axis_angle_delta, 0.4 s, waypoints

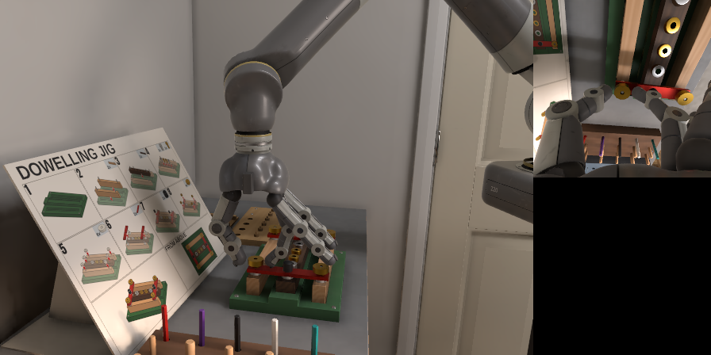R 616 -25 946, -3 1 -100, -95 32 3, 31, tips 0 -28 176, 30 125 157, 0 26 178, -30 123 159. Base. Camera 743 673 1243, -20 -95 -23, -98 20 2

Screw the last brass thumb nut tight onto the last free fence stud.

rotation: -0.01 0.17 -0.99 2.6; gripper: 1.0; thumb: 0.0 0.4 0.0; index: 0.0 -0.2 0.2; middle: 0.0 -0.6 -0.1; ring: 0.0 0.0 -0.1
base: 0.0 0.0 0.0
